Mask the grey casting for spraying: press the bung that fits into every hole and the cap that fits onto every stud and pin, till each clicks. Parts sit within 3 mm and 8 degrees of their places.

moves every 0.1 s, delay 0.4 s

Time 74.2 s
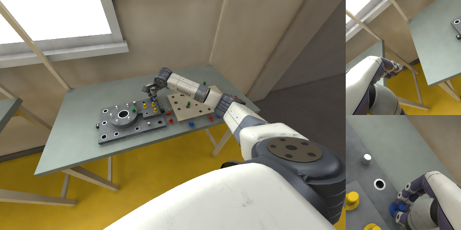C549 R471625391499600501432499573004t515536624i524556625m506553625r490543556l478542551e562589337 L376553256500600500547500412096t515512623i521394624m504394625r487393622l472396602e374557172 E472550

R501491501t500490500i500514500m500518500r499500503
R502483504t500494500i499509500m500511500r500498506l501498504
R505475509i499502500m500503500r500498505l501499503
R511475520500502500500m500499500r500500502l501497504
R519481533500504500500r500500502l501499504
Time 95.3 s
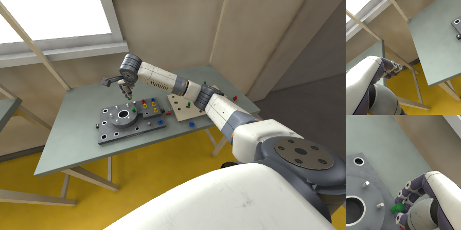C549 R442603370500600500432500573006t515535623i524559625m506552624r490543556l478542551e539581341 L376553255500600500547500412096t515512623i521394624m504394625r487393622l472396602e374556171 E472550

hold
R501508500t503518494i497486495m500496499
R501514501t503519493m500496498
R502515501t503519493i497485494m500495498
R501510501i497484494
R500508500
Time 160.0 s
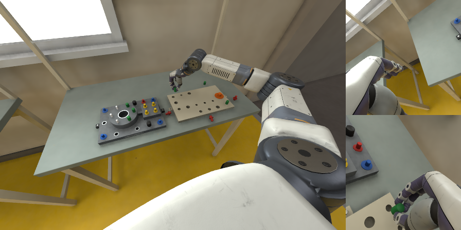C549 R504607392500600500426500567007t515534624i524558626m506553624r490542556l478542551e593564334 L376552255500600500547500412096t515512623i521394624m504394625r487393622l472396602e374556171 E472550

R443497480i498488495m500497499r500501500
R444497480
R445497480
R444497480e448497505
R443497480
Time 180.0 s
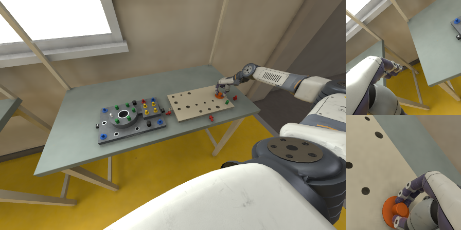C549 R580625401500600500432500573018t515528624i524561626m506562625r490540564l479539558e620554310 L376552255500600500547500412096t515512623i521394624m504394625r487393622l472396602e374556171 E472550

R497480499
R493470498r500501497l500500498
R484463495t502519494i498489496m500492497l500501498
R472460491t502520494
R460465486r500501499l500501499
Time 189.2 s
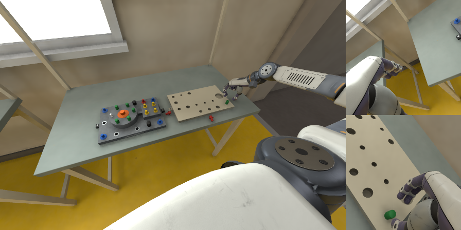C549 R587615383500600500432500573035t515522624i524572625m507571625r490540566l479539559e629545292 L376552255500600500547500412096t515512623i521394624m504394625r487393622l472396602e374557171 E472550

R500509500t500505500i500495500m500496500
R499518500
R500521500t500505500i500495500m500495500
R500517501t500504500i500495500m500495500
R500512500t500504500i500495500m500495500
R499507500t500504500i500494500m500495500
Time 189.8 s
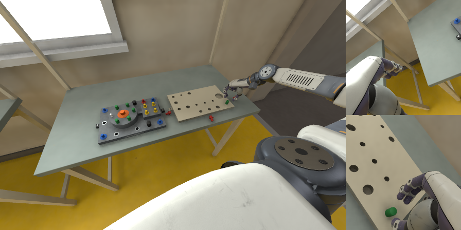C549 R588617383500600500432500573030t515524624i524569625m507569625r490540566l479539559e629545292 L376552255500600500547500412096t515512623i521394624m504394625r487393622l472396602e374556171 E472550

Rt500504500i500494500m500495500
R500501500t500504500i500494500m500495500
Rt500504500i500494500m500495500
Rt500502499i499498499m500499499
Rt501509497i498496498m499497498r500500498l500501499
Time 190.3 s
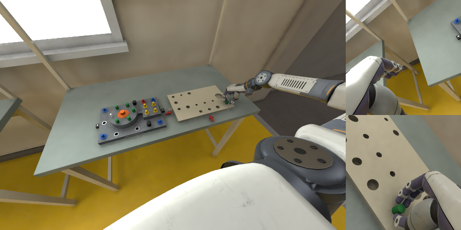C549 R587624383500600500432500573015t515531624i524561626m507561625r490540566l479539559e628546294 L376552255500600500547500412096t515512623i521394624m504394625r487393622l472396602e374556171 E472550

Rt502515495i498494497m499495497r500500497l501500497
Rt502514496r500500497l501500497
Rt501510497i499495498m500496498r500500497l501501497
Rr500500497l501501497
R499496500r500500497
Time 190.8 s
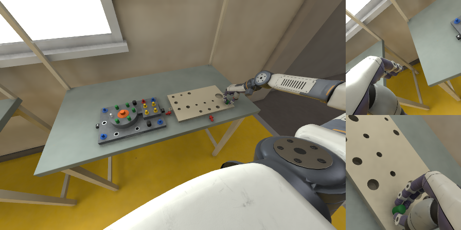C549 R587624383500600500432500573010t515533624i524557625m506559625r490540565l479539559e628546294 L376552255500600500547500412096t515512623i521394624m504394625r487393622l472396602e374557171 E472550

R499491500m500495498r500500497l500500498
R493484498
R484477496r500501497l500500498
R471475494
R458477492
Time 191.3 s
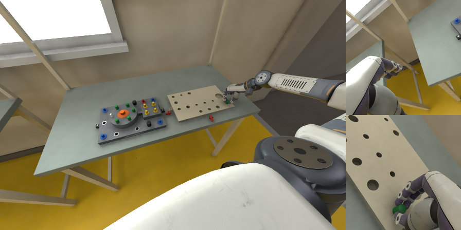C549 R587623383500600500432500573009t515534624i524557625m506559625r490540560l479540554e628546294 L376552255500600500547500412096t515512623i521394624m504394625r487393622l472396602e374557171 E472550

R448483490r499501499l500501499
R444488489
R443492489t502511497i499494498m500494498r499502499
R444494489t502512496l500501500
R444495489t502514496i499493498m499493497
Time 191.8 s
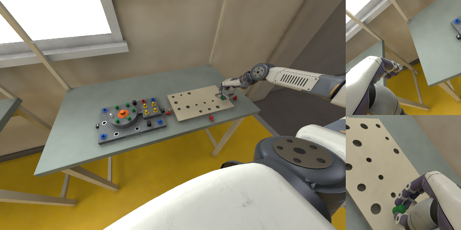C549 R574612380500600500432500573009t515534624i524557625m506559625r491541557l479540552e628544293 L376552255500600500547500412096t515512623i521394624m504394625r487393622l472396602e374556171 E472550

R443496488
R443496489
R443497489t502512496i498491497
R443497489e474514535
R443497488e468515536
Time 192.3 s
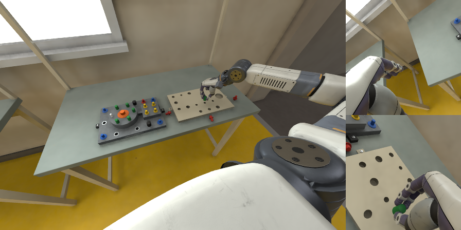C549 R545608374500600500432500573008t515535624i524557625m506558625r490543556l478542551e624548302 L376552255500600500547500412096t515512623i521394624m504394625r487393622l472396602e374556171 E472550

R442496488e465515536
R444499488e462516534
R443498489
R443498489
R443497488
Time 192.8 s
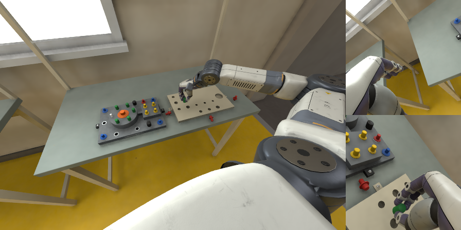C549 R516607369500600500432500573007t514535624i525557626m505558624r490543556l478542551e612557319 L376553255500600500547500412096t515512623i521394624m504394625r487393622l472396602e374557171 E472550

R443497488
R444498489e446506522
R443498488
R443497488
R443497488
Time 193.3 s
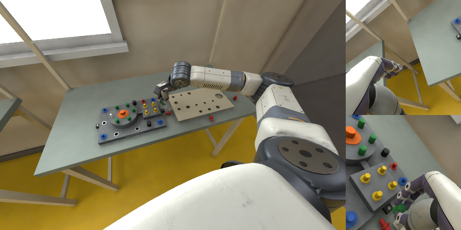C549 R487606363500600500432500573007t514535624i525557626m505558624r490543556l478542551e589564336 L376553255500600500547500412096t515512623i521394624m504394625r487393622l472396602e374556171 E472550

R444498489
R443497488e443498503
R443497488e442497499
R444496488e443497495
R448498489i497491496e448497492
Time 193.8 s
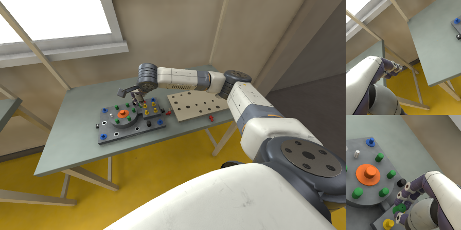C549 R458605357500600500432500573007t514535624i525557626m505558624r490543556l478542551e560567345 L376553255500600500547500412096t515512623i521394624m504394625r487393622l472396602e374556171 E472550

R454498491e456495491
R465501493
R477503495
R488504498
hold
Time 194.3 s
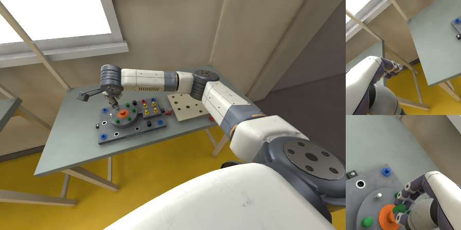C549 R430603351501600500432501573007t514535624i524556625m505558624r490543556l478542551e531566344 L376553255500600500547500412096t515512623i521394624m504394625r487393622l472396602e374557171 E472550

hold
hold
hold
R499507500t504515494i497490496
R499514500t504518494i497489496m500493497
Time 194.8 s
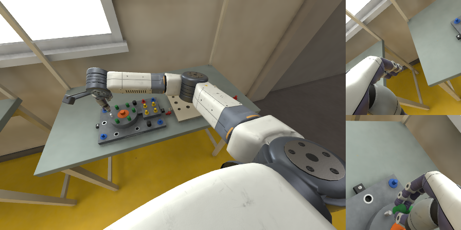C549 R421604350500600500432500573007t514535624i524557625m505557624r490543556l478542551e521566341 L376552255500600500547500412096t515512623i521394624m504394625r487393622l472396602e374557171 E472550

R499515499
R500511500i498488495
R500507500
R500507500
R500511499
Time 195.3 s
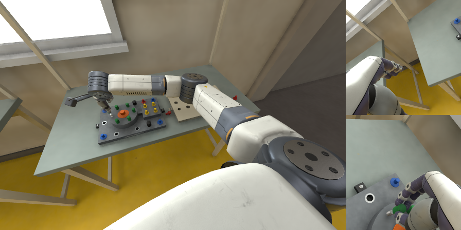C549 R421608350500600500432500573007t514535624i523557625m505558625r490543556l478542551e521567340 L376552255500600500547500412096t515512623i521394624m504394625r487393622l472396602e374557171 E472550

R500516499
R501518500
R500517500
R500512500
R500511499
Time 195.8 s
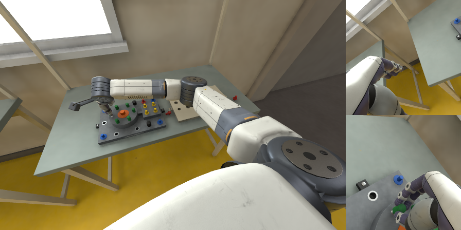C549 R421613349500600500432500573007t514535624i524557625m505558625r490543556l478542551e521570340 L376552255500600500547500412096t515512623i521394624m504394625r487393622l472396602e374557171 E472550

hold
hold
Rt503519492
R500507500t501510497i499495498m500497499
R500504500t499500500i500499500m500499500
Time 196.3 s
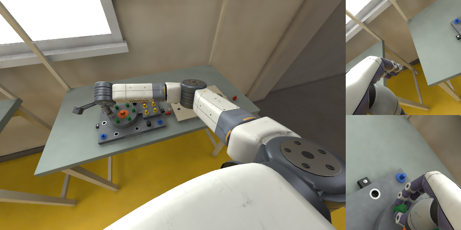C549 R421616350499600501432499573007t515535624i524556625m505557624r490543556l478542551e521573340 L376552255500600500547500412096t515512623i521394624m504394625r487393622l472396602e374557172 E472550

R500501500t500498500i500502500m500502500
R500499499t500496500i500504500m500505500
R501495499t500491500i500511500m500511501r500499502l500499501
R501489500i500512500m501512501r501497503l500500503e502490503
R506481502t500495500i500508500m501506500r500498506l500499503e505487505
R512474504m501501500l501497504
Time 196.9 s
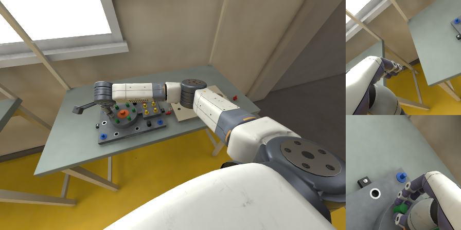C549 R421616350500600500432500573011t515532624i524557625m505558624r490543556l478542551e521573339 L376552255500600500547500412096t515512623i521394624m504394625r487393622l472396602e374557171 E472550

R525473507r500500503l501498504
R540477510r500500502l501499503
R552484513r500500502
R556491514r500500502l500500502e555496509
R557496515r500500502e556497505
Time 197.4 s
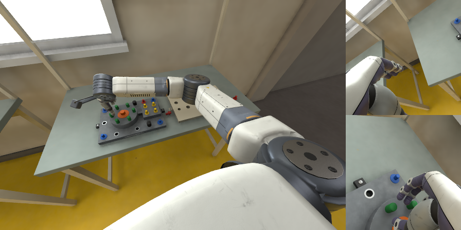C549 R424608350500600500432500573030t515524624i524569625m506569625r490540562l478539556e524569341 L376553255500600500547500412096t515512623i521394624m504394625r487393622l472396602e374557171 E472550

R557498515e558497501
R557500515r500500501e558498497
R556500514e557497493
R557500514e556496489
R557500515e556496485
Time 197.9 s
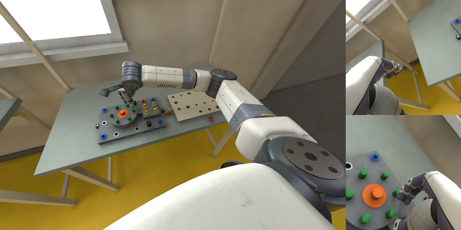C549 R451602357500600501432499573030t515524624i524569625m506569625r490540565l478539559e547566346 L376553255500600500547500412096t515512623i521394624m504394625r487393622l472396602e374557171 E472550

R557501515e554493482
R556501515
R556501514
R556501514
R557501515
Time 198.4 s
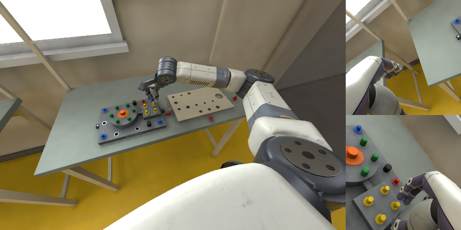C549 R480602364500600501432499573030t515524624i524569625m506569625r490540566l478539559e577565341 L376553255500600500547500412096t515512623i521394624m504394625r487393622l472396602e374557171 E472550

R557502515
R556502515
R556502515
R557501515
R557502514
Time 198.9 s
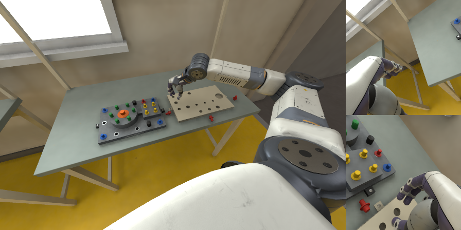C549 R509602372500600500432500573030t515524624i524569625m506569625r490540566l478539559e602560328 L376552255500600500547500412096t515512623i521394624m504394625r487393622l472396602e374557171 E472550

R556502514
R556503515
R557503515
R556504515
R557504515
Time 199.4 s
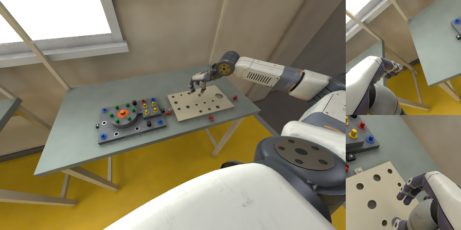C549 R538603379500600500432500573030t515524624i524569625m506569625r490540566l478539559e618553312 L376552255500600500547500412096t515512623i521394624m504394625r487393622l472396602e374557171 E472550

R556505514
R556506514
R557508514
R556511514
R554515514
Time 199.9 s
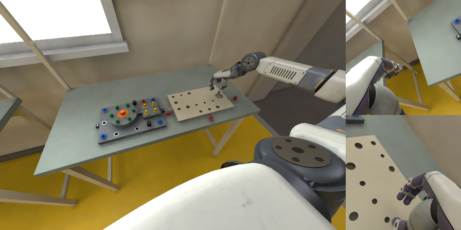C549 R567605386500600500432500573030t515524624i524569625m506569625r490540566l478539559e625547301 L376552255500600500547500412096t515512623i521394624m504394625r487393622l472396602e374557171 E472550

R549518513
R541521511
R529519508
R518515505
R510510502
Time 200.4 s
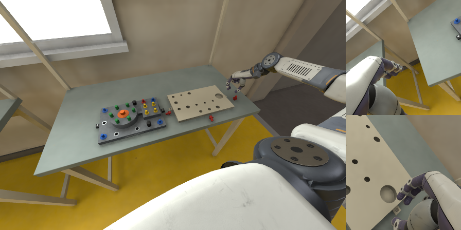C549 R595610393500600500432500573030t515524624i524569625m506569625r490540566l478539559e626546298 L376552255500600500547500412096t515512623i521394624m504394625r487393622l472396602e374557171 E472550

hold
hold
hold
hold
R500509501t500504500i499497500m500496500
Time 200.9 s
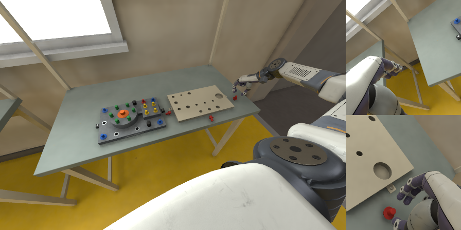C549 R606618396500600500432500573030t515524624i524569625m506569625r490540566l478539559e624549302 L376552255500600500547500412096t515512623i521394624m504394625r487393622l472396602e374556171 E472550

R500518501
R500521501t500504500i500497500m500496500
R500518500t500504500i500497500m500496500
R500512500m500496500
R500507499t500503500i500497500m500496500
R500503500t500503500i500497500m500496500
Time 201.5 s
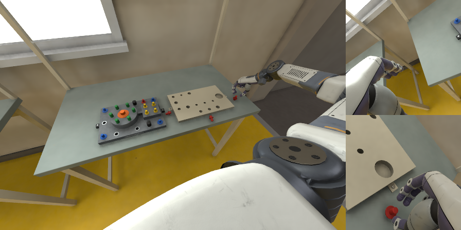C549 R606621397500600500432500573025t515527624i523567625m506566625r490540566l478539559e624550303 L376552255500600500547500412096t515512623i521394624m504394625r487393622l472396602e374556171 E472550

Rt500504500i500497500m500496500
Rt500504500i500497500m500496500
Rt500504500i500497500
Rt500501500i500497500
Rt500499500i500497500m500501500
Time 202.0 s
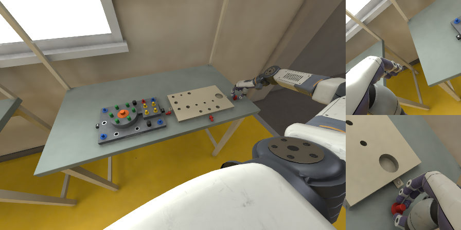C549 R606627396500600500432500573014t515532624i524563625m506560625r490540566l478539559e623551305 L376552255500600500547500412096t515512623i521394624m504394625r487393622l472396602e374556171 E472550

Rt500501500i500501501m500499500
Rt501507498i499500500m500497499r500500499
Rt501511497i499498499m500495498r500500497l501500497
Rt500506498i500498499m500497498
Rt500506498i500497499m499496498r500500497
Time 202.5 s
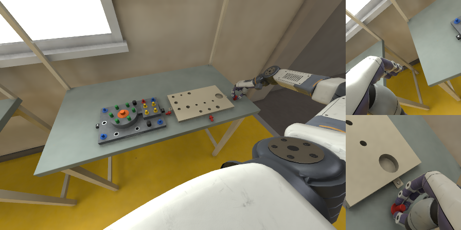C549 R606627397500600500432500573008t515534624i524558625m506557625r490540566l478539559e623551305 L376552255500600500547500412096t515512623i521394624m504394625r487393622l472396602e374556171 E472550

Rt500507498m499495498r500500497l501501497
Rt500508498i499496499
Rr500500497l500501498
Ri499495498r500501497l500500498
Rt500508497l500500498
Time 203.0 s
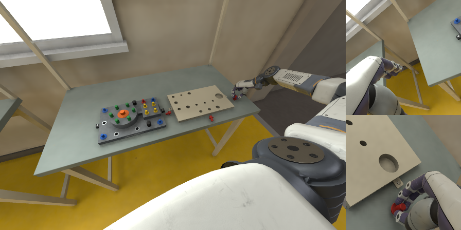C549 R606627397500600500432500573006t516537624i524559625m506556625r490540563l479539557e623551305 L376552255500600500547500412096t515512623i521394624m504394625r487393622l472396602e374556171 E472550

R500499500
R500494500r500501498l500501499
R499486500
R498475499
R495466498t499508498r499501499l500501499
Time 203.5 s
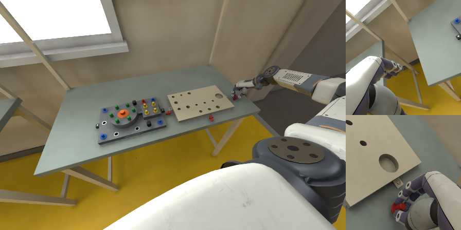C549 R606627397500600500432500573004t516538624i523559625m506555625r490541558l479540553e623551305 L376552255500600500547500412096t515512623i521394624m504394625r487393622l472396602e374556171 E472550

R490456497
R481451495500499500500e506495489
R470454492e506496489
R461463490e504498492
R453474488t500510496i499494498m500495498r500501500
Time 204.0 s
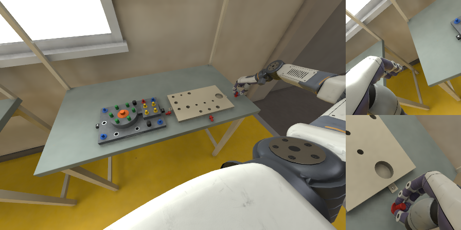C549 R605618396500600500432500573004t515538624i524559625m506555625r490542556l478541551e624549302 L376552255500600500547500412096t515512623i521394624m504394625r487393622l472396602e374556171 E472550

R448484487499499500500t500511496
R445490486t501512496i499493498m500494498
R444493486m500494497
R444495485500499501500
R444496485
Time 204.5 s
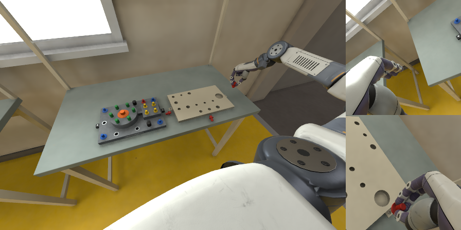C549 R589597392500600500431500573004t515538624i524559625m506555625r490542556l478542551e627546297 L376552255500600500547500412096t515512623i521394624m504394625r487393622l472396602e374556171 E472550

R445497485
R444498486500499500500
R444498486
R444498486500499501500
R444499486t500510496m500496498e481510528
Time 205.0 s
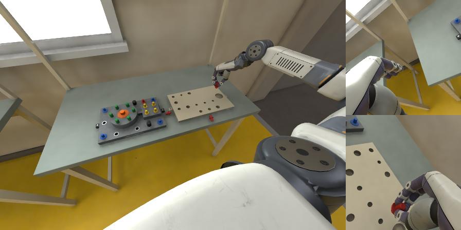C549 R561594385500600500430500572003t515538624i524558625m506554625r490543556l478542551e625547301 L376552255500600500547500412096t515512623i521394624m504394625r487393622l472396602e374556171 E472550

R444499485500499500500e475510531
R445499485e472508532
R445501485500499500500e468510532
R444500486t501512496m500495498
R444501485
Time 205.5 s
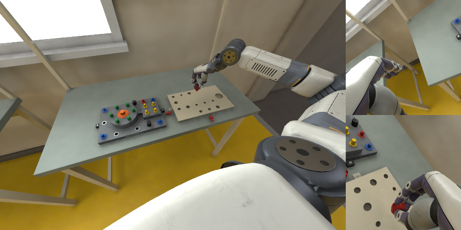C549 R532593377500600500430500571003t515538624i524558625m506554625r490543556l478542551e617553313 L376552255500600500547500412096t515512623i521394624m504394625r487393622l472396602e374556171 E472550

R445501485500499500500
R445501485
R444501486500499500500
R443501486e449504523
R445502486500499500500
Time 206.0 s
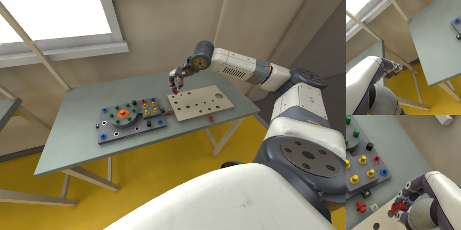C549 R504593370500600500429500570003t515538624i524558625m506554625r490543556l478542551e600558330 L376552255500600500547500412096t515512623i521394624m504394625r487393622l472396602e374556171 E472550

R445502485
R445503485
R445503485
R444504485500499501500e446500505
R444504485
